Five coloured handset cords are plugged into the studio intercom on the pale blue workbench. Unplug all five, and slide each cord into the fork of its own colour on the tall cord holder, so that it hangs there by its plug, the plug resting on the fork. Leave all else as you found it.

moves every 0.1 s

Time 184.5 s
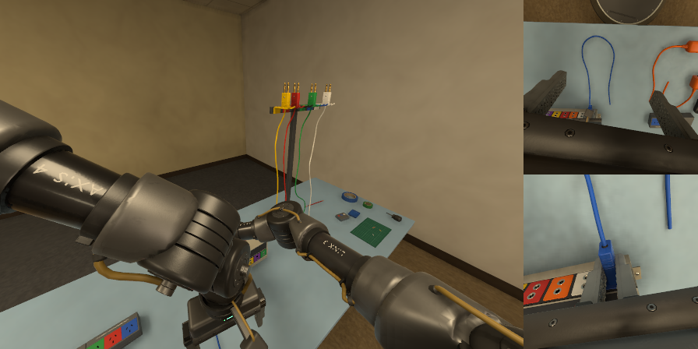C526 R460680359492599511420500440013e519583342 L485609291500600500410500457110e438499275 E475526

hold
hold
R502499497
R506499492
R511499485e513496506
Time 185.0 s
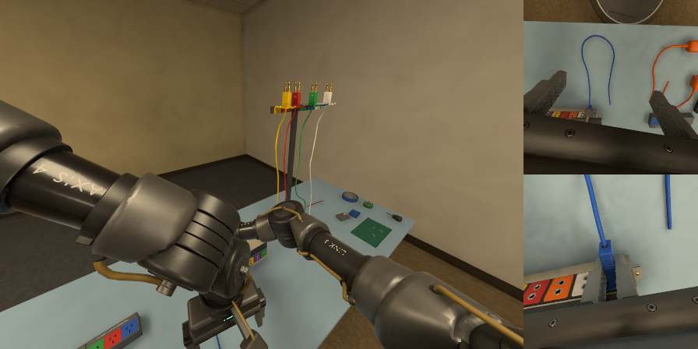C526 R461679357491599512420500440013e521583342 L485609291500600500410500457110e439499274 E475526

R517499477
R523496473
R526489477500500500500
R526479490502499502500
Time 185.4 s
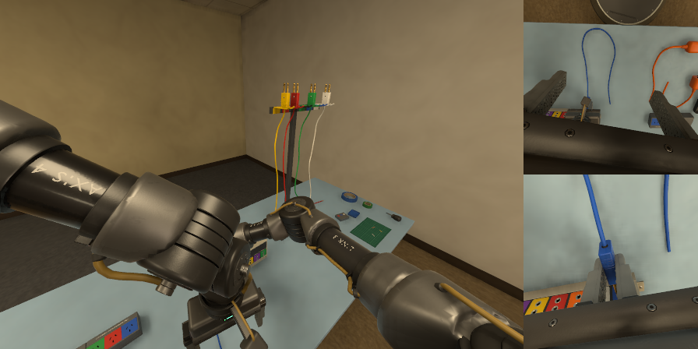C526 R469676350491599513420500440013e527582347 L485609291500600500410500457110e438499276 E475526

R526467506504498503500
R527457518505498504500
R527452522506498504500e539465512
R528452522507498504500
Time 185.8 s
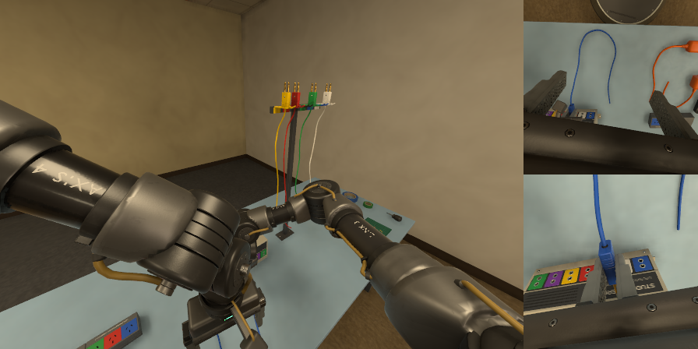C526 R480659356485597520422501437013e544571352 L485609291500600500410500457110e438499275 E475526

R526452521507498504500
R526453522506499504500
R526453523506499504500
R527453523507498504500e543470497
